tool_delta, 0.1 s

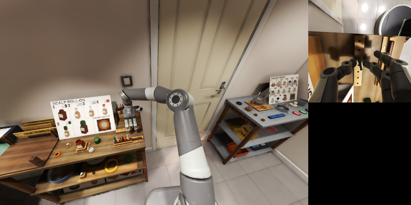R -184 659 563, 2 99 -10, 21 -10 -97, 16, tips 0 -21 176, 30 50 184, 0 19 178, -30 52 184. Base. Camera 721, 0 61 79, 100 0 0

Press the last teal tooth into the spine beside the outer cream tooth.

R501499515501500500499t500500500i500500500m500500500r500500500 B500500500
